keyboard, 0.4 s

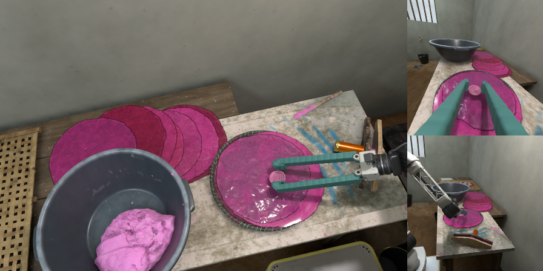R 177 1049 412, -87 48 11, 13 1 99, 53. Camera 1134, -8 87 49, 100 9 0

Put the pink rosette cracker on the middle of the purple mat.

> a39 f28 w20 x4
